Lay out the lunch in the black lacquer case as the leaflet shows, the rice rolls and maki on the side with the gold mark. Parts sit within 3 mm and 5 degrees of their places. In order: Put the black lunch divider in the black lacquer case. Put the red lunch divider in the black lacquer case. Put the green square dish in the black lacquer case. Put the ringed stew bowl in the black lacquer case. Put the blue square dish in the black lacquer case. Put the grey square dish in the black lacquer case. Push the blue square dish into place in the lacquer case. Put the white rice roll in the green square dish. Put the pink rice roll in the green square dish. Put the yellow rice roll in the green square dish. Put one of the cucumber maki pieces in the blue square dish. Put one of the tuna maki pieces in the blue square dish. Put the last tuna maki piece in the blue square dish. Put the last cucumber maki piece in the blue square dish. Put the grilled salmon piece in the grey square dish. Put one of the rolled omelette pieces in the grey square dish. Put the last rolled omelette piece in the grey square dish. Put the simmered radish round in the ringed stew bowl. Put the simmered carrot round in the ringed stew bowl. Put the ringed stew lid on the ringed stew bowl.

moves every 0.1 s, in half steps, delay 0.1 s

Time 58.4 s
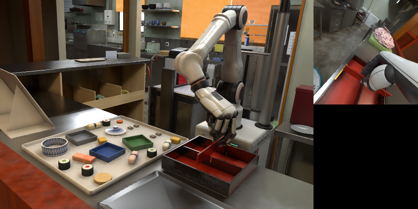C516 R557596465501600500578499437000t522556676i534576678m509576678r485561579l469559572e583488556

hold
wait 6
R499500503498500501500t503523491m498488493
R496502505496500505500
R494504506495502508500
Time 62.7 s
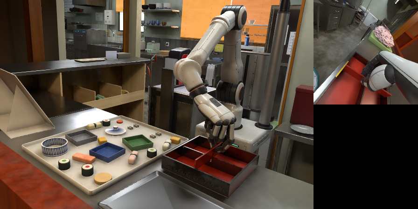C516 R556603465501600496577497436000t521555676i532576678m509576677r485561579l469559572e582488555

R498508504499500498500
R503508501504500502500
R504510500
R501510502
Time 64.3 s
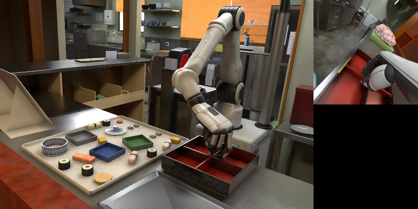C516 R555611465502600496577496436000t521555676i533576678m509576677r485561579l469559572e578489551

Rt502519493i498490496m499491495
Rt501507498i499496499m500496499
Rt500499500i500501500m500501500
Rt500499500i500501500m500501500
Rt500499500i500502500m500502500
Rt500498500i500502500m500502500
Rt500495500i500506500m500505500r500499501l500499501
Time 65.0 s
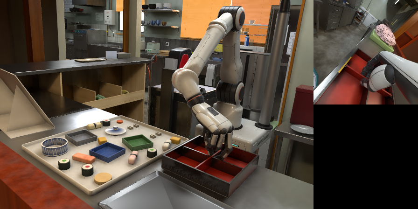C516 R555611465502600496577496436003t521553677i534578678m509578678r485561579l469559572e578489551

R501498502t500494500i500506500m500506500r500498506l500498505
Rt500497500i500505500r500498505l501496506
Rr500498509l501498507
Rm500501500r500500505
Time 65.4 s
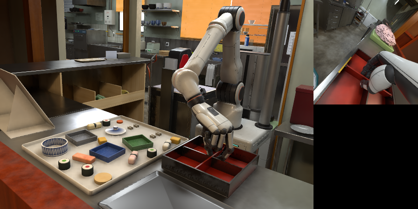C516 R556611465502600496577496436015t521548677i533584678m509584678r486559584l469556576e578489551

Rr500501505l501500502
Rr500500503l501500502
Rl501500502
Rr500499502l501500503
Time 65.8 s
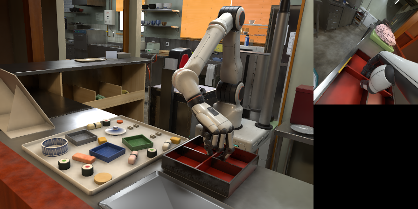C516 R556611465502600496577496436016t521548677i534585678m509585678r486559591l470555581e578489551

R499496503r500499502
R499476503l500500502
R501454502
R501446502
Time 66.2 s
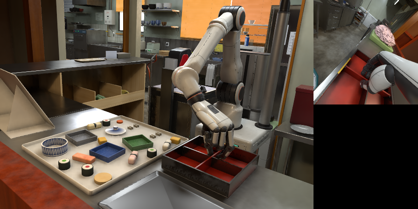C516 R555607465502600496577496436016t521548677i534585678m509585678r486557594l470555584e579489552

R500452500
R498472501
hold
hold
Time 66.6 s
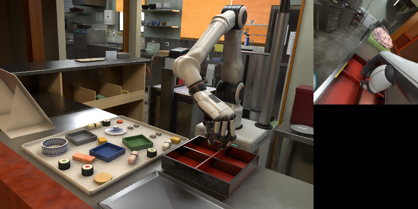C516 R556599465502600496577496436016t521548677i534585678m509585678r486557594l469555585e582488556

hold
Rt500494501i500508502m500497498
Rt499477504i498528505m498483482
Rt500455503i497545503m498475456
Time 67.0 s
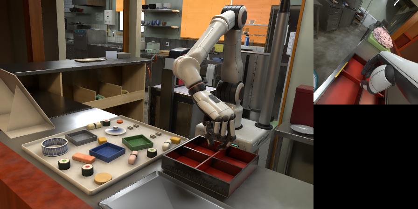C516 R555600465502600496577496436021t521544677i534590680m509582676r486557594l469555585e582488556

Rt501447498i493548497m500482443
Rt501461494i493534493m502494454
Ri491517495
hold
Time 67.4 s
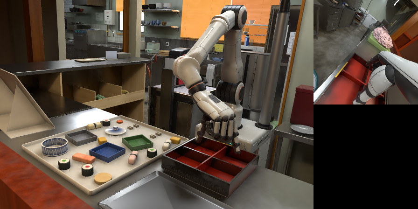C516 R555600465502600496577496436092t522488676i526643678m509560612r486557594l469555585e582488556

Ri497504498m500502495
hold
R496498505500502500500t500510502i500491502
R479496511500510500500t500515502i500485502
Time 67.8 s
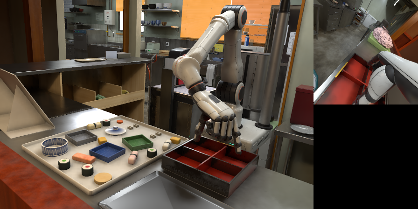C516 R555600465502600496577496436098t521485675i521648676m509562605r486557594l469555585e582488556

R459494521500518500500t500516501i500483501
R441492530500524500500t500511500i500488500
R430490535502528499500t500511500i500489500
R424490536503532501500t500513500i500487500
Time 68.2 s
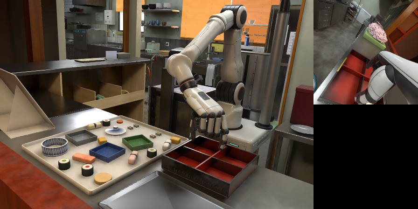C516 R545598470502600496566496425069t522504677i521628678m509562605r486557594l469555585e582487559

R422492537503534501500t500512500i500488500
R422494537501534502500t500510500i500488500
R420496538502534503500t500510500i500495500
R420498538502534503500t500509500i500495500
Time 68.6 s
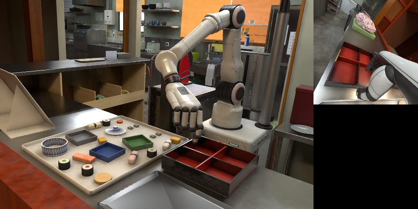C516 R528597477501600496545496411047t521518677i521612678m509562605r486557594l469555585e582487561

R419500537502534503500t500501500i500496500
R419504537504534502500t500498500i500499500
R422508537503534501500t500499500i500499500
R424510536501532502500t500511499i501490499m500500498r500500498l501500498
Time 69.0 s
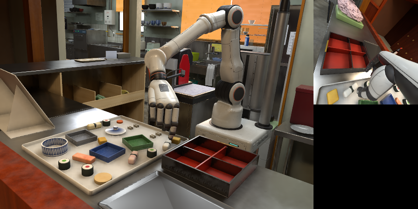C516 R510597486501600498520497402042t522522677i521609678m509562605r486557594l469555585e579487562

R421512536502534503500t500504500i500498500m500500501r500500501l501500500
R421516536502534503500m500500501r500500501
R424516536502532503500r500500501l500500501
R429514533502530503500
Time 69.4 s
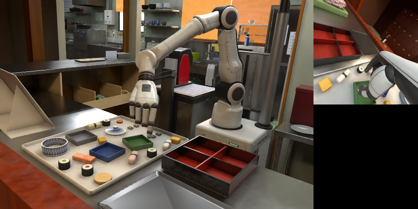C516 R492601493501600498495498400036t522527677i522606678m509562606r486557594l470555585e574488562

R440512528502526503500
R456508521501520502500
R472506513501514502500
R487502506
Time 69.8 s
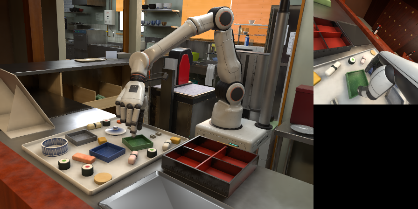C516 R480603499501600499477499403037t522526677i522606678m509562606r486557594l470555585e569490562

hold
hold
hold
hold
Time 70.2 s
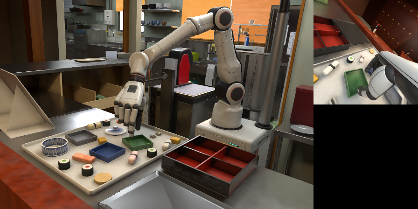C516 R479603499500600499476499403037t522526677i522606678m509562606r486557594l470555585e568490562

hold
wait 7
R512512497
R520526494500498500500
R518532495
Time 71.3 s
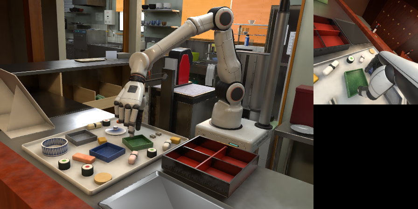C516 R480604499500600499476499403037t522526677i522606678m509562606r486557594l470555585e569490562

R509530499t500498500i500502500
R504530500t500495500i500506500
R503526501t500498500i500502500
R503514501t500494500i500505500
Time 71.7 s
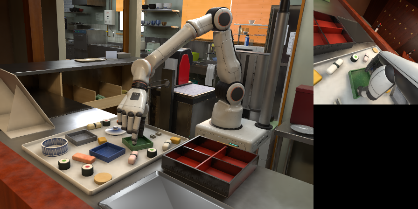C516 R483612498500600500477500403040t522524677i522609678m509562606r486557594l470555585e566491561

R502502503t500490500i500510500
Rt500485500i500518500
R502498503t500481499i500522499
R502498503t499478499i499524499
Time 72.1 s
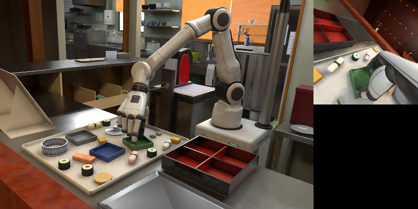C516 R483614499500600499477499403044t522522677i522612678m509562606r486557594l470555585e566491561

R502498503t499474499i499527498
R502498503t499471498i499529497
R500498504t499467498i499531496
R500500504t499464497i499534495
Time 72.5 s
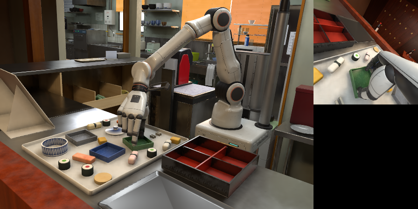C516 R483613499500600499477499403044t522522676i522614679m509562606r486557594l470555585e566491561

R502500503t499461496i499537495
R502500503t499458495i499540494
Rt500456494i499542493
Rt500452493i498545492
Rt501454493i498548491
Rt502456493i499550490
R501496502t502459493i499551489
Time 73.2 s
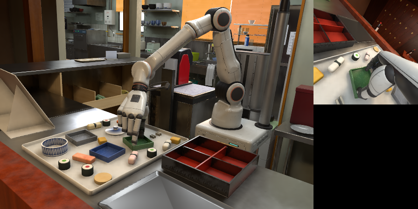C516 R483613500500600500477500403044t522522678i522613679m509562606r486557594l470555585e566491561

R503474501t503461494
R509448499t505463495
R533434489499498503500t501465496
R562442478501494502500t503466496
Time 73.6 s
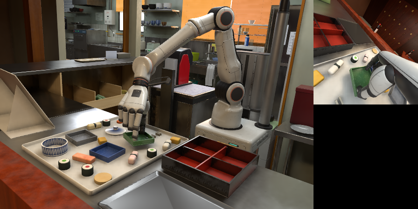C516 R484606499499600499477499403042t525526676i522618678m509562606r486557594l470555585e570490562

R586460467500490500500t501465497
R599474461499488498500
R602482459501488497500
R602484459501490497500t500462498
